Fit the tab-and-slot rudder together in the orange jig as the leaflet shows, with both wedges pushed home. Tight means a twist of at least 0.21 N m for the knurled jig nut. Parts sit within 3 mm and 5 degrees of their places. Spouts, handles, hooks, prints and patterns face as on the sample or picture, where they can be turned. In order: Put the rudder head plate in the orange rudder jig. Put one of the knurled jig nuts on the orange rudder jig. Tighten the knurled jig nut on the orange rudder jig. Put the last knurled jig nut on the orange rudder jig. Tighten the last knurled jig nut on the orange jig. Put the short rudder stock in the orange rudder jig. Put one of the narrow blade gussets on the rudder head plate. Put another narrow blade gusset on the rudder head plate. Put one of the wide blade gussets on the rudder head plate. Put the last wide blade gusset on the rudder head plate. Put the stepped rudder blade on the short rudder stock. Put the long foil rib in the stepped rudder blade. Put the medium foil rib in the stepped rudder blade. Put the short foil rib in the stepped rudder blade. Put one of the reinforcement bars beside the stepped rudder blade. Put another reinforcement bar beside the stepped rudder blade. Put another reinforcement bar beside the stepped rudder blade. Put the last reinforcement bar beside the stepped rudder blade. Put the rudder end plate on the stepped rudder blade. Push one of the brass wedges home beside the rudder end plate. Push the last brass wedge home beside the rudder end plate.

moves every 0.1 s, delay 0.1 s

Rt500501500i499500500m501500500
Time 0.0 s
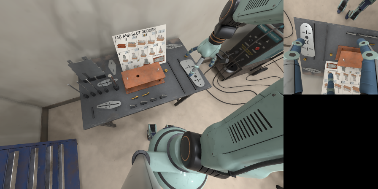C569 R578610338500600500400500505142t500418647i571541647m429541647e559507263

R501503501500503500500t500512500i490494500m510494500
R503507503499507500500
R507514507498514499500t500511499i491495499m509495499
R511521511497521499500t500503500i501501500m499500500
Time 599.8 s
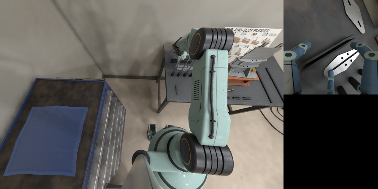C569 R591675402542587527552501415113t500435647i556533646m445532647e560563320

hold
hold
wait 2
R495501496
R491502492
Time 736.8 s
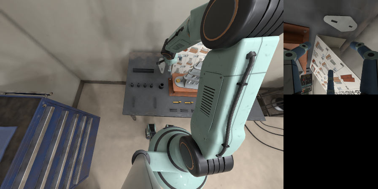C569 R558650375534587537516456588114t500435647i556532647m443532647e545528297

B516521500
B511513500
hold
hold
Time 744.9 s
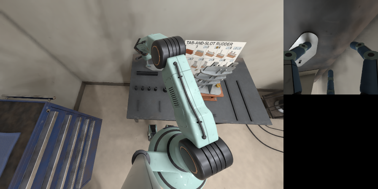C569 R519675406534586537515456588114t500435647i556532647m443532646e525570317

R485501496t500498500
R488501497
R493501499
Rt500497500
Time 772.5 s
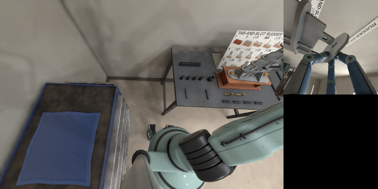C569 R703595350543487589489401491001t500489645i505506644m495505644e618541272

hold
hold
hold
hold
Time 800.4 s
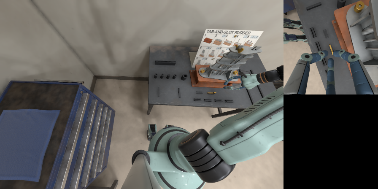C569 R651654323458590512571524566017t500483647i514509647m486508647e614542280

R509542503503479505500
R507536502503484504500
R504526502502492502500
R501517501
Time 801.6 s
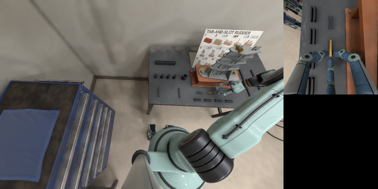C569 R654677324450587502547525585017t500483647i514509647m486508647e625569287

R499513500
R500507500500501500500
hold
hold
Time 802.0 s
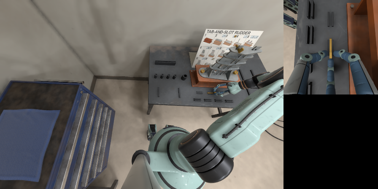C569 R653681324450587502547525584017t500483647i514509647m486508647e626573287

R500500500
Rt500505500i496497500m505497500
hold
Rt500505500i496497500
Rt500505500i495497500m505497500
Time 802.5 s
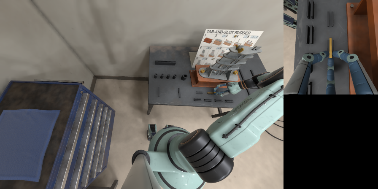C569 R653681324450587502547525584009t500487647i511507647m489506647e626573287

Rt500505500m505497500
Rt500501499i498499499m502499499
Rt500504497i494496496m506497496
Rt500507495i490494493m509495493
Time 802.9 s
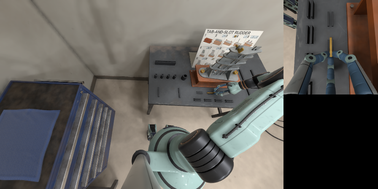C569 R653681324450587502547525584006t500489647i510506648m491505648e626573287

Rt500509495i489493493m510494493
hold
Rm508495495
hold
Ri490493494m507496496
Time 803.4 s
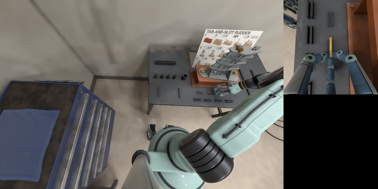C569 R653681324450587502547525584003t500490646i509505646m493504645e626573287

R500498500
R500489500500501500500
R501478498500503499500
R502466494498511497500
R503456491497520495500i491492493
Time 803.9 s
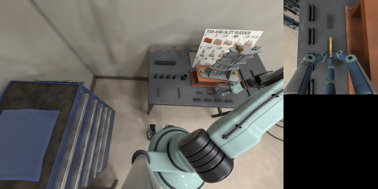C569 R654677324451587503549525583003t500490646i509505646m493504645e625568286

R503446488497527494500
R504441487497530495500
R505439488498532496500
R505439492499533496500
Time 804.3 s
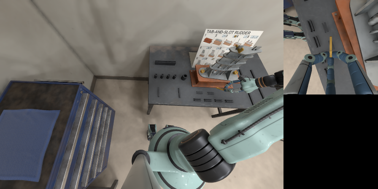C569 R656654320462591516578522558003t500490646i509505646m493504645e617544278

R505439502500534497500
R505440512502534499500
R506444521503532501500
R506445526504532501500
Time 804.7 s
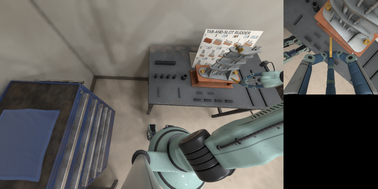C569 R658628321479592532598518512003t500490646i509505646m493504645e604525269

R506447527505531502500
R505451526506529502500i491491494
R505460524507524502500
R504471521506518502500
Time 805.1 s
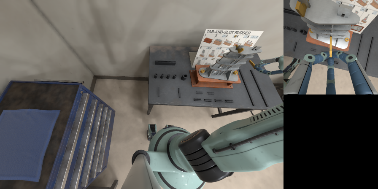C569 R661605332495589545593521468003t500490646i509505646m493504645e593517266

R502487519503511502500
R501499517m506496497
R501504509
R501502503501500500500
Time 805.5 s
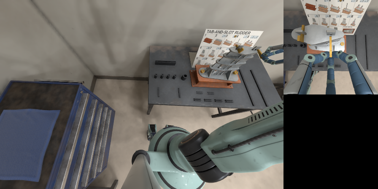C569 R663598341502587549585525453003t500490646i509505646m493504645e590517266

hold
hold
R500502501499499500500
R500503501497499500500
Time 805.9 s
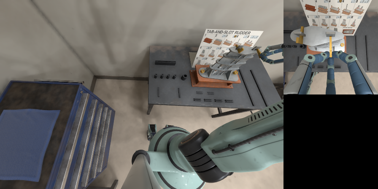C569 R663598342502587550585525453003t500490646i509505646m493504646e591517267

R500503501
Rt501509495i491490493m505496497
hold
hold
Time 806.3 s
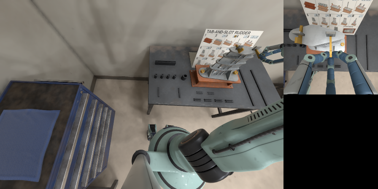C569 R663599342501588548585524453003t500490646i509505646m493504646e591518268

R500500501501500500500
R500501502
R500501503
R500500504
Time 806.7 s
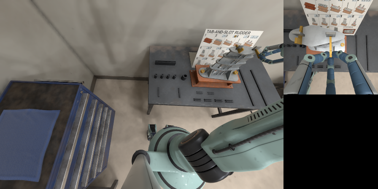C569 R663600343501587548585524454003t500490646i509505646m493504646e591518268

R500499504
R500500504
hold
hold
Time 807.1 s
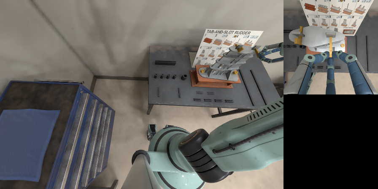C569 R663600344501587548585524454003t500490646i509505646m493504646e592518268

Rt501509496i490490493m504497498
hold
hold
R500500502
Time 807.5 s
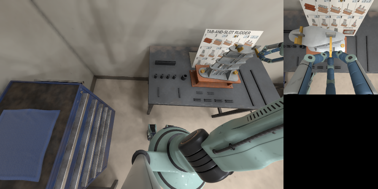C569 R663600344501587549585524454003t500490646i509505646m493504646e592518269

R500500503
R500500503
R500500503
hold
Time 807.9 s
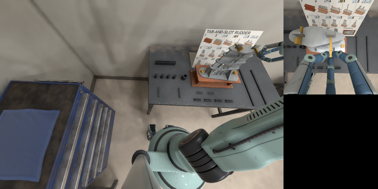C569 R663599345501587549585524454003t500490646i509505646m493504646e592519269

hold
R500500503t501510494m505497497
R500500504499500500500t501511494i490489492
R500500505t501510495i490489492m506496497
R500500507499500500500t501509495
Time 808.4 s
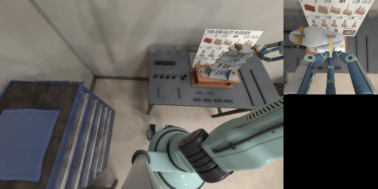C569 R663599346501588548585524453003t500490646i508505646m492504646e592519270

R500500507498500500500t501509495
R500500507
hold
hold
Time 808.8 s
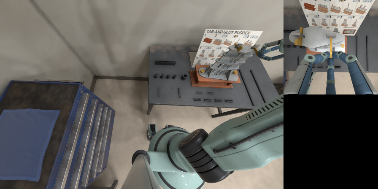C569 R663599347501589546585523453003t500491646i508506646m492505646e593520271

hold
R501501508
R501501511
R500501513
R500502515t501509495i492487492m509495495
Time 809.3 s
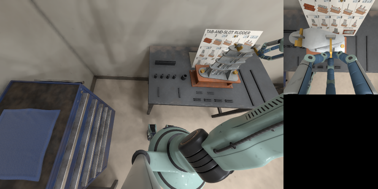C569 R663599348501589545585523453004t500491645i508506646m491505647e593520272

R500502516
R500502516
R501502516
R501502515
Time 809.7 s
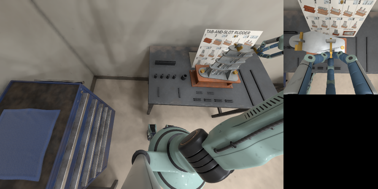C569 R663599351501589545585523453004t500491645i508506645m490506647e594522274

R500502515t500507497i490492494m514492492
R500502514
hold
hold
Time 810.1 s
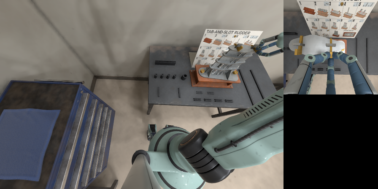C569 R663599354501589545585523453005t500492645i507508645m489506647e595523275

hold
R501502509
R501502511
R500501512
R500501511
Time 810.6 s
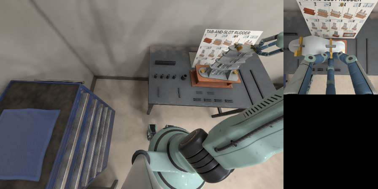C569 R663599355501589545585523453005t500492645i506508646m489507647e595523276

hold
hold
hold
R501501509
R501501510
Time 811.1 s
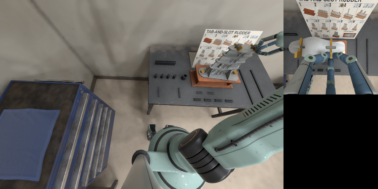C569 R663599356501589545585523453005t500492645i506508645m488507647e595524276

hold
hold
hold
R500501505
R500501502
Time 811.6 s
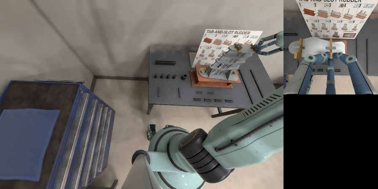C569 R663599356501589545585523453006t500492645i506508645m488507647e596524276

R500501499
R500500496500501500500i492491494m514492493
R499500493m512493494
R499500492
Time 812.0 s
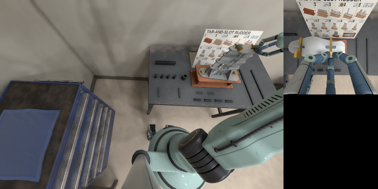C569 R663599354502589545585523452003t500491646i507507646m491505646e595523274

R499499491i489493493m507496496
R499499493
R500499496
hold
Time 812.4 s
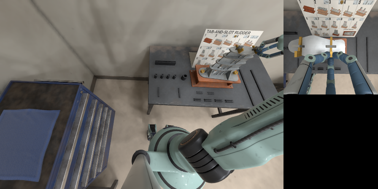C569 R663599351502589545585523452003t500491646i507507646m492504646e593521273

hold
Rt500506497i493493495m505497497
Rt500502499i498498498m502499499
Rt500499500i501501500m499501500
Rt500497500i503502500m497502500
Rt500495500i504502500m495503500
hold
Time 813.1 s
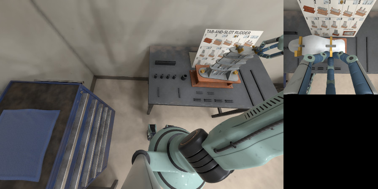C569 R663599351502589545585523452007t500488646i509509646m491505646e594521272

Ri503501500
Rt500498500i503499500m498501500
hold
Rm499501500
Ri501499501
hold
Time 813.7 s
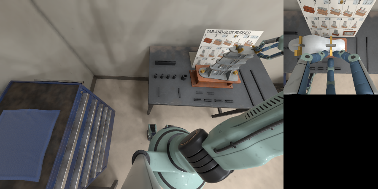C569 R663599351502589545585523452016t500484646i514508646m486508646e594521272

hold
R500492498
R500483496t500494501i506503500m494503501
R501475496t500482501i516509500m484509501
R504471497t500477500i520512500m480512500
